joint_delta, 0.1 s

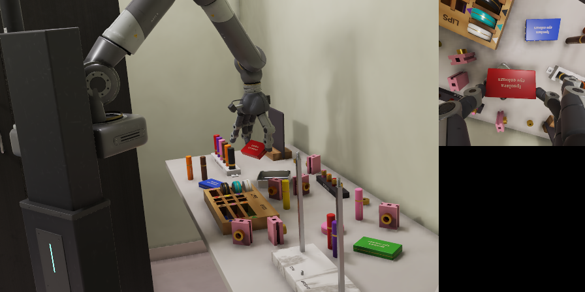R joints 35 38 19 107 -29 42 -86, 568 -181 153, 4 0 -100, 36 93 1, 94, tips 0 -62 176, 30 105 172, 0 55 178, -30 98 175. Torso joints 826. Base. Camera -909 -1161 593, 77 59 -24, 59 -80 -8

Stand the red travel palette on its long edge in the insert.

R491474474543523446590485t500517500i500503497m500475497r500500500 B500500500
